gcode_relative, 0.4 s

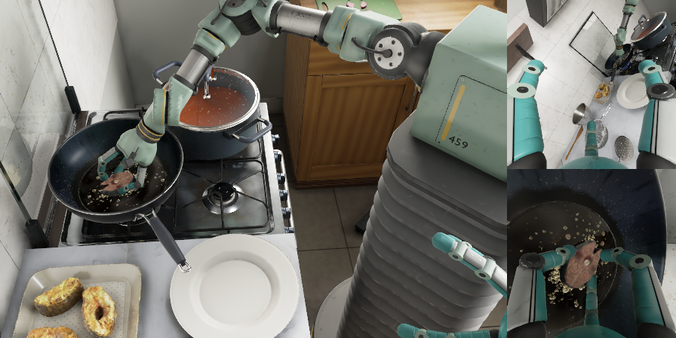R 444 -682 52, 56 -32 -76, -9 -94 33, 48, tips 0 -36 147, 20 12 144, -31 19 147. L 437 55 411, 10 -99 -7, -94 -7 -32, 142, tips 0 82 147, 71 -41 147, -71 -41 147. Camera 837 97 960, -52 -44 -73, -65 76 0

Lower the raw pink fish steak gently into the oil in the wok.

T1 G91 G1 X0.7 Y-1.1 Z-5.2 A0.1 B0.0 C-0.2 S32.7
T1 M100 (middle) 1.6 0.7 -0.3
